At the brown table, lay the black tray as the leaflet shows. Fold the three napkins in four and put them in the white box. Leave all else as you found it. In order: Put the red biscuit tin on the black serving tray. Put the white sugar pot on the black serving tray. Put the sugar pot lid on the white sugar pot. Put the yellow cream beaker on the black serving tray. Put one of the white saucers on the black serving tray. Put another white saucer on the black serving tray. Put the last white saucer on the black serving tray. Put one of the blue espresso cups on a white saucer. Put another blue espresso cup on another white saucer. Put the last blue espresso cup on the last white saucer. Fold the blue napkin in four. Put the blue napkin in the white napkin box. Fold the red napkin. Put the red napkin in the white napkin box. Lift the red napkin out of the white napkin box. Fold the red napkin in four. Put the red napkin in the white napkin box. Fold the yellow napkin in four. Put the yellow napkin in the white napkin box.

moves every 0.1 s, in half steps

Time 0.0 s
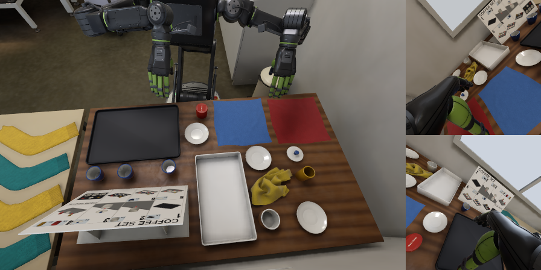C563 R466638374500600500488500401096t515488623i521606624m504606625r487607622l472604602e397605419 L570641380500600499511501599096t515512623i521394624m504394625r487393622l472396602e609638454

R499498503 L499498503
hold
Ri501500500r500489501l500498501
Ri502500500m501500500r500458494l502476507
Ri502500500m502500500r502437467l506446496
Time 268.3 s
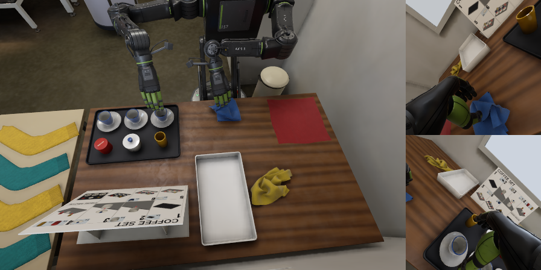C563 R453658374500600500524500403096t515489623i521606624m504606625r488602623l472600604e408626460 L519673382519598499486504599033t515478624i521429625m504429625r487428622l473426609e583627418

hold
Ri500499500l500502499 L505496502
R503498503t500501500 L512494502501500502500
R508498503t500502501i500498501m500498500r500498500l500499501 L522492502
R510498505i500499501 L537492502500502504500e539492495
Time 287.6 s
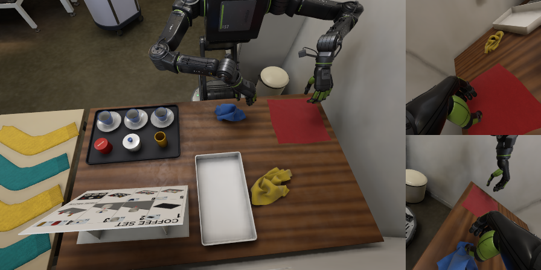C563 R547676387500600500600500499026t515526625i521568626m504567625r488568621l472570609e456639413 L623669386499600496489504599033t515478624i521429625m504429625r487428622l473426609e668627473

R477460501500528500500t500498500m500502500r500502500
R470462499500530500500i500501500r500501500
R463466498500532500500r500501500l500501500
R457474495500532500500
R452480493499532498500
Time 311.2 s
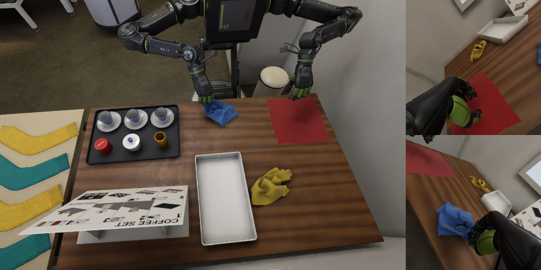C563 R505679387502600497551496414000t516543623i521555626m504552624r488549622l472551609e420634439 L601669391498600496502504600029t516474624i521431625m504430625r487430622l473428609e664628463

R485474484500504500500 L451498513500508500500t500496500i500501500m500501500
R485474484500504500500 L461498511500506500500t500502500m500501500e486494475
R484474482500506500500 L473500508500504500500t500502500
R484474482500506500500 L483498507
R485476484500504500500 L493498503501502502500
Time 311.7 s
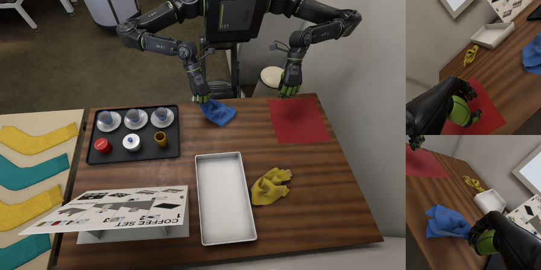C563 R500673382502600497547497412000t516543623i521555626m504552624r488549622l472551609e420632439 L592669393498600497507504600028t515474624i521432625m504431625r487431621l473429609e661628457

R486478486498504501500
R489480489498504501500 L501498502500500500500
R492484490500504500500
R495490493
R497494497500502500500
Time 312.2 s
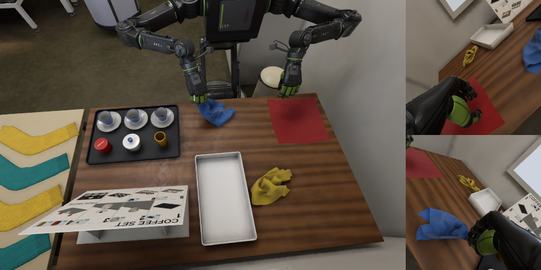C563 R498669379502600497544496410000t516543623i521555626m504552624r488549622l472551609e420630439 L591669393498600497507503600028t515475624i521432625m504431625r487431621l473429609e661628457

hold
hold
R501496502
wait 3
L501498502
hold
hold
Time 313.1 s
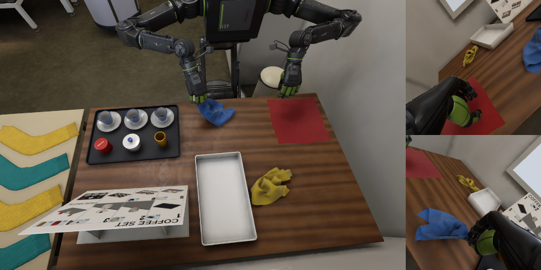C563 R498668378502600497544496410000t516543623i521555626m504552624r488549622l472551609e420630439 L591669393498600497507503600028t515475624i521432625m504431625r487431621l473429609e661628457

R501494502 L501498502
R503488501
R507480502497502499500
R511474500497504499500
R514466499496504500500
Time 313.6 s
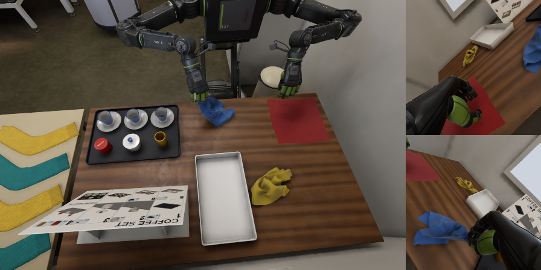C563 R499664378502600495542495409000t516543623i521555626m504552624r488549622l472551609e421629438 L591669393498600497507503600028t515475624i521432625m504431625r487431621l473429609e661628457

R519458499495504498500
R521452498495504498500
R523448498495504498500 L501498502
R523446498492506497500e519476482
R523444498492506497500
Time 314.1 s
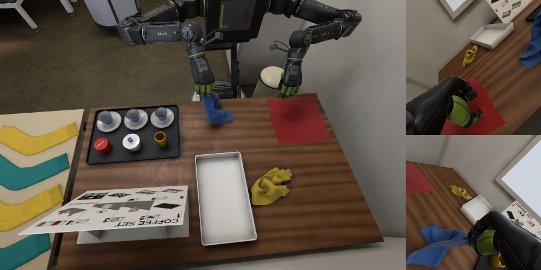C563 R505650376505599489537488408000t516543623i521555626m504552624r488549622l472551609e425625433 L592669393498600497507503600028t515475624i521432625m504431625r487431621l473429609e661628457

R521444498493504498500
R523446499493504498500
R523446499492506497500
R523446499492506497500
R522446500492504497500
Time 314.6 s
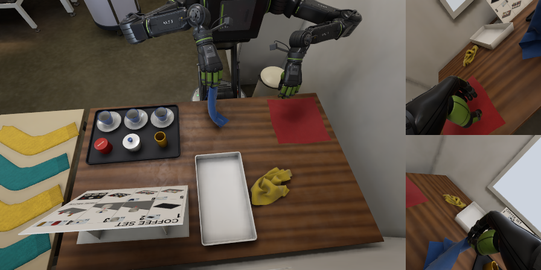C563 R512636375506598482532481407000t516543623i521555626m504552624r488549622l472551609e431619427 L592669393498600497507503600028t515475624i521432625m504431625r487431621l473429609e661628457

R522446500490504497500
R523446498490504497500
R523446498492504497500e523468489
R520450501492504497500
R518456502493504498500
